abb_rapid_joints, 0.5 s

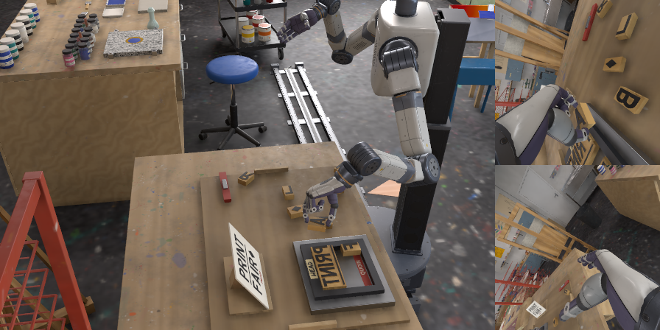R joints 31 34 -9 143 -120 78 -66, 436 -72 360, 10 98 -14, 93 -15 -35, 96, tips 15 -12 123, 21 106 124, 4 106 125, -13 107 122, -28 104 102. L joints -20 35 66 106 53 -81 -55, 290 689 102, 4 42 -90, -99 10 0, 29, tips 15 -16 124, 15 -76 125, 7 -44 67, -10 -40 59, -21 -39 54. Torso joints 719. Base. Camera 292 1808 1092, 14 -80 -58, -99 -16 -2
T_ROB_R: MoveAbsJ [31.1,34.0,-8.8,143.2,-119.6,77.5,-65.7], vmax, fine, tool0;
T_ROB_R: g_MoveTo 96.0;
T_ROB_R: Set_thumb [14.9,-12.0,123.1];
T_ROB_R: Set_index [21.1,105.6,124.2];
T_ROB_R: Set_middle [3.9,106.3,125.3];
T_ROB_R: Set_ring [-12.6,106.7,121.6];
T_ROB_R: Set_little [-28.2,104.3,102.2];
T_ROB_L: MoveAbsJ [-20.0,34.5,66.1,105.7,52.5,-81.2,-54.5], vmax, fine, tool0;
T_ROB_L: g_MoveTo 28.8;
T_ROB_L: Set_thumb [14.8,-16.4,124.3];
T_ROB_L: Set_index [14.9,-76.4,125.5];
T_ROB_L: Set_middle [6.6,-44.1,67.0];
T_ROB_L: Set_ring [-9.5,-39.9,59.3];
T_ROB_L: Set_little [-21.0,-39.2,53.9];
Set_torso [718.8];
Set_base [0.0,0.0,0.0];

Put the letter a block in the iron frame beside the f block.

T_ROB_R: MoveAbsJ [31.0,33.9,-8.8,143.2,-119.6,77.4,-65.7], vmax, fine, tool0;
T_ROB_L: MoveAbsJ [-22.8,32.5,75.6,101.2,46.2,-79.3,-50.9], vmax, fine, tool0;
T_ROB_L: g_MoveTo 13.9;
T_ROB_L: Set_thumb [15.7,-29.0,122.5];
T_ROB_L: Set_index [16.2,-63.5,123.5];
T_ROB_L: Set_middle [6.6,-44.1,63.0];
T_ROB_L: Set_ring [-10.0,-41.3,56.4];
T_ROB_L: Set_little [-21.2,-40.5,51.2];
Set_base [0.0,-0.2,0.0];
